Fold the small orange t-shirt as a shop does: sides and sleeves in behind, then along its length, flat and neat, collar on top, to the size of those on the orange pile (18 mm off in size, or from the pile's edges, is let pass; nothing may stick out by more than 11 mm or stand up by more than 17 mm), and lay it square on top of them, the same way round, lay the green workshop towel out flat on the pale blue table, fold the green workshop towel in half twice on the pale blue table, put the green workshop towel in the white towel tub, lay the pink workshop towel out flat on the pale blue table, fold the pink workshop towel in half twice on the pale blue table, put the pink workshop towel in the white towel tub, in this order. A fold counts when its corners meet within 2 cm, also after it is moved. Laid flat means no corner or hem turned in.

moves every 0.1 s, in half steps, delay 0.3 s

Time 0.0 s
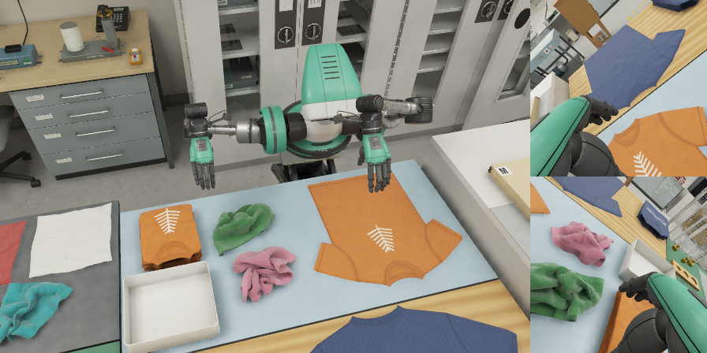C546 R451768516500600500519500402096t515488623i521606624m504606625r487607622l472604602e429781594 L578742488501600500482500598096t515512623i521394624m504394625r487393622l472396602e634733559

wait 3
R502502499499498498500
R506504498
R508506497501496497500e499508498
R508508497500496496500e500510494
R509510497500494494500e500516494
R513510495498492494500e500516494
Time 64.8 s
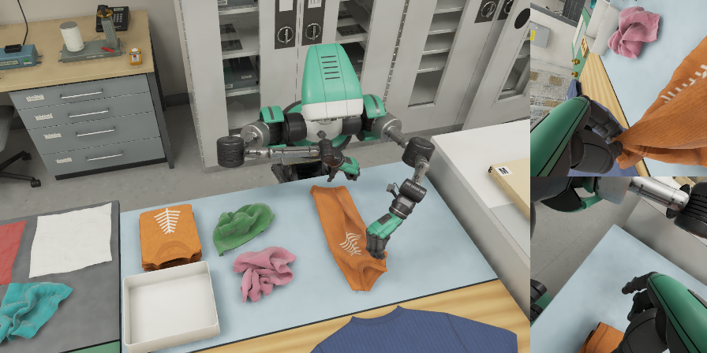C546 R576802545497599511597500523072t515488623i515605623m506543576r490540568l479538563e470753529 L588787448510590458597500523000t510451620i518442625m502442626r488449621l472447609e639769543

R506496498
R511494494497500499500t500504502i500496502l500501498
R517494489
R522492483496500500500t500506501
R523492481496500500500t500503501i500496501
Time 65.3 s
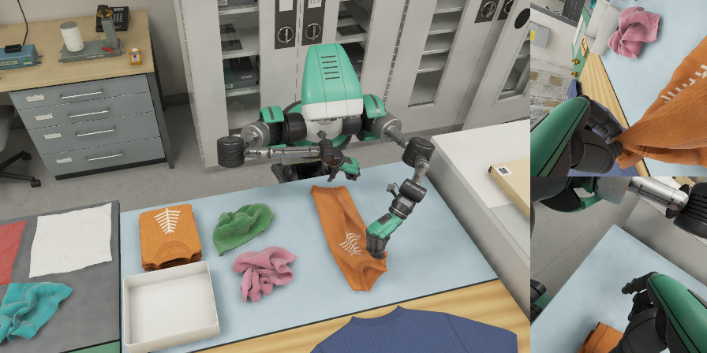C546 R577801544497599511597500523071t515488623i515605624m506543575r490540566l479538561e471753528 L588787448510590458597500523000t510451620i518442625m502442626r488449621l472447609e639769543

R524492478493500498500t500511502i500487503m500500498r500501498l500500499
R523494476493500498500t500503500i500496500m500500499r500501500l501500500e519492495
R523496475493498498500t500506499i500498499e519492495
R520496473495498498500t500499499m500500501r500500501l500500501e516494496
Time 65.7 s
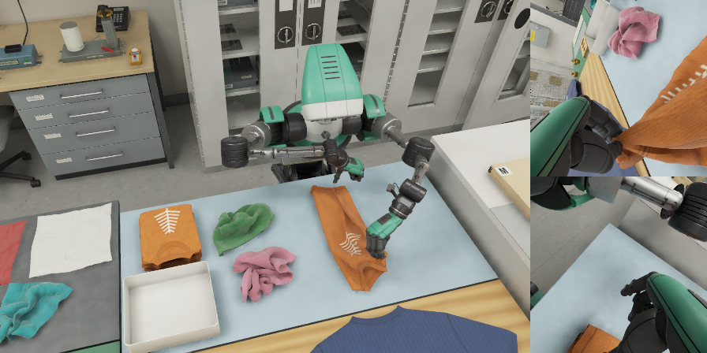C546 R581800541498600508597500524062t515494625i515599626m506543575r490540566l479539559e475752527 L588787448510590458597500523000t510451620i518442625m502442626r488449621l472447609e639769543

R517496470495500498500t500503499i500497499
R512500470493500498500t500503500i500495500
R512498468493500498500t500507500i500495500
R509500467t500504500i500494500
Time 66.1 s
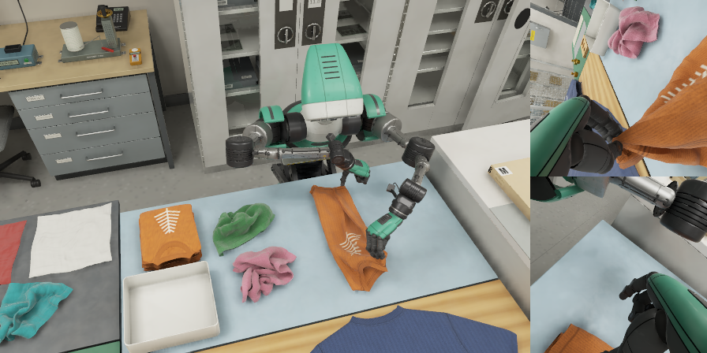C546 R585799535499600504597500524053t515500625i515594625m506543574r490541566l479539560e479751526 L588787448510590458597500523000t510451620i518442625m502442626r488449621l472447609e639769543

R508500465497500499500t500507500i500495500
R506504459t500503500i500495500
R507506455t500506500i500495500
R506510453t500508500i500495500e510512492
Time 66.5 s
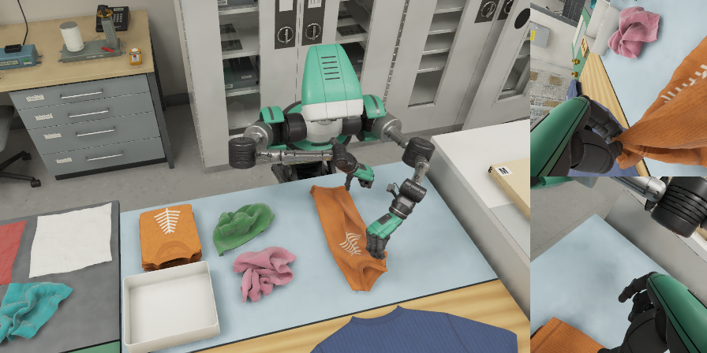C546 R587799528500600501597500524044t515507625i515587625m506543574r490540566l479539560e481752524 L588787448510590458597500523000t510451620i518442625m502442626r488449621l472447609e639769543

R504512454t500510500i500492500e512508493
R503514456t500508500i500495500
R501514463t500503500i500495500
R500518472t500503500i500495500
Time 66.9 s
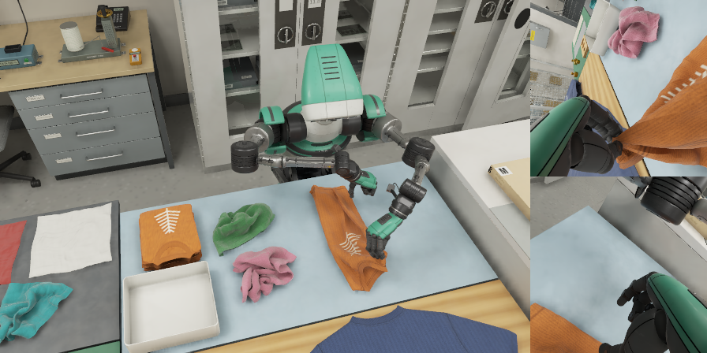C546 R589801519500600501597500524032t515515625i515580625m506543574r490540566l479539560e483755523 L588787448510590458597500523000t510451620i518442625m502442626r488449621l472447609e639769543

R497522480t500504500
R493526486t500502500i500499500
R490528489t501511498i501490498m500500498r500500498l500500498
R492526495t500501500i500497500m500501500r500499500l501500500
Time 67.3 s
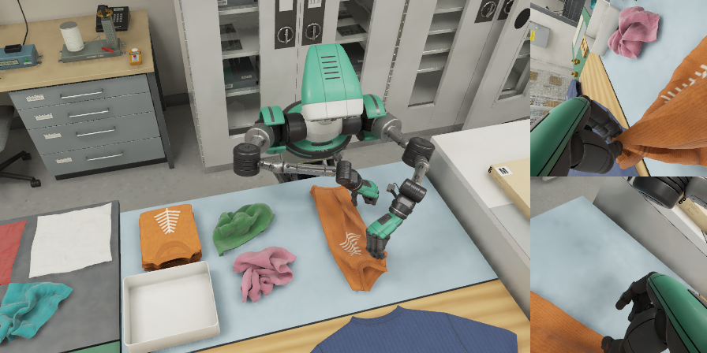C546 R589804512500600501597500525023t515521625i515573625m506543574r490540566l479539560e484758521 L588787448510590458597500523000t510451620i518442625m502442626r488449621l472447609e639769543

R493520498t501510498i501491499m500500499r500500499l501500499
R496508500t499496501i499502501m500500501r500500501l500500501
hold
hold
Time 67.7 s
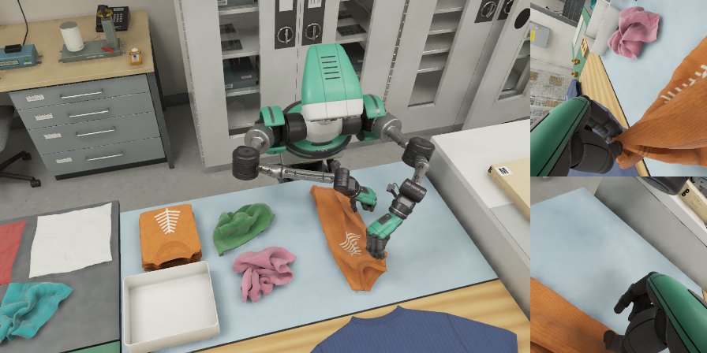C546 R587810510500600500597500525014t515527624i516568625m506544573r490540566l479539559e483760521 L588787448510590458597500523000t510451620i518442625m502442626r488449621l472447609e639769543

Rt500498500
hold
R500502500
R500504500
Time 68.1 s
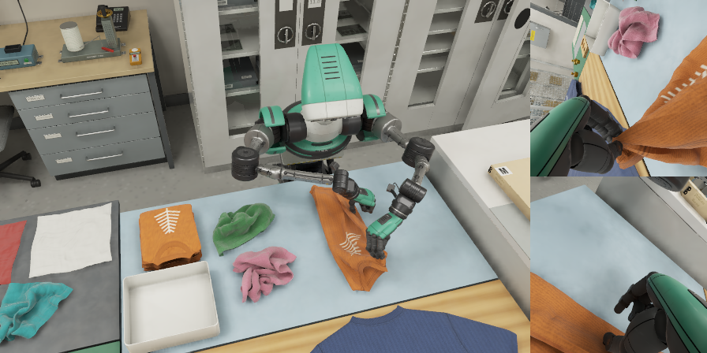C546 R587810510500600500597500524017t515524625i515569626m506543574r490540566l478539560e483761521 L588787448510590458597500523000t510451620i518442625m502442626r488449621l472447609e639769543

R500508500
R499514498e500500500
R497518499
R497518499
R497516499500502500500
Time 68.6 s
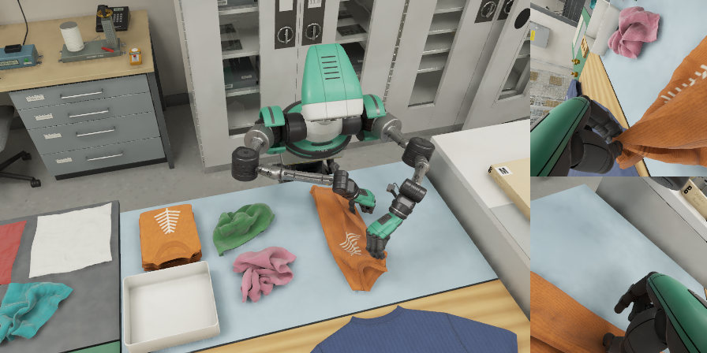C546 R587812510500600500597500524017t515524625i515569626m506543574r490540566l478539560e483761521 L588787448510590458597500523000t510451620i518442625m502442626r488449621l472447609e639769543

R499514498
R499508498
hold
R500500500
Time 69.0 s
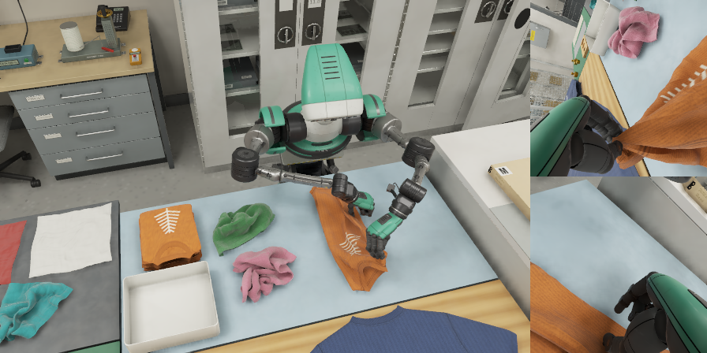C546 R586815510500600500597500524017t515524625i515569626m506543574r490540566l478539560e482762521 L588787448510590458597500523000t510451620i518442625m502442626r488449621l472447609e639769543

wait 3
R500500500
R500502500
R500504500
R499506503
R499506503
